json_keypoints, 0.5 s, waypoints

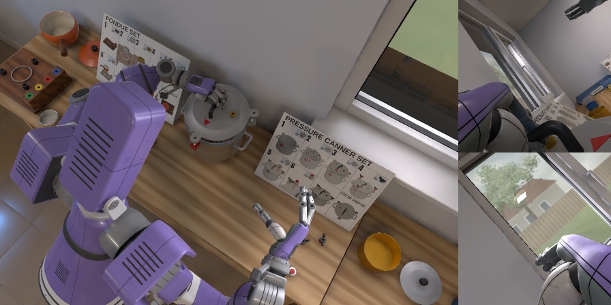R 359 -301 512, 51 86 -7, 84 -47 27, 96, tips 15 -12 123, 21 106 124, 4 106 125, -13 107 122. L 574 105 251, 28 -66 -70, -22 66 -72, 0, tips 15 -39 123, 21 -47 124, 5 -46 121, -12 -52 120. Base. Camera 43 -383 1335, 35 28 -90, 70 -72 5
{"right": {"points": [298.4, -403.7, 520.9, 310.5, -273.2, 496.5, 407.9, -328.0, 527.9], "thumb": [14.9, -12.0, 123.1], "index": [21.1, 105.6, 124.2], "middle": [4.0, 106.3, 125.3], "ring": [-12.5, 106.7, 121.6]}, "left": {"points": [540.5, 183.9, 334.3, 571.8, 111.3, 243.5, 576.2, 98.1, 257.8], "thumb": [14.7, -38.7, 122.7], "index": [21.2, -46.8, 124.2], "middle": [4.6, -45.7, 121.2], "ring": [-11.7, -52.2, 120.3]}, "base": [0.0, 0.0, 0.000]}

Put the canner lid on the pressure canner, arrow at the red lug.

{"right": {"points": [296.8, -403.4, 521.4, 309.3, -272.9, 497.3, 406.6, -328.0, 528.4]}, "left": {"points": [542.8, 185.2, 328.4, 570.1, 112.2, 236.6, 574.7, 98.9, 250.8], "thumb": [21.7, -73.7, 104.6], "index": [18.1, -27.3, 113.6], "middle": [4.7, -43.8, 120.2], "ring": [-12.1, -50.5, 119.2]}, "base": [-0.1, -0.2, 0.000]}
